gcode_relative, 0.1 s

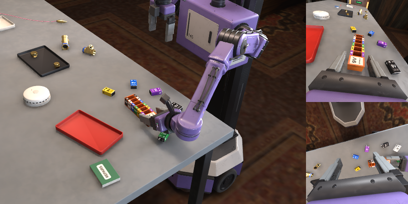R 418 68 230, 0 0 -100, 0 100 0, 94. L 593 266 36, 1 -92 -40, -100 -1 0, 64. Camera 1221 1063 853, -50 -63 -60, -81 59 6

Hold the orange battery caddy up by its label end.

G4 P0
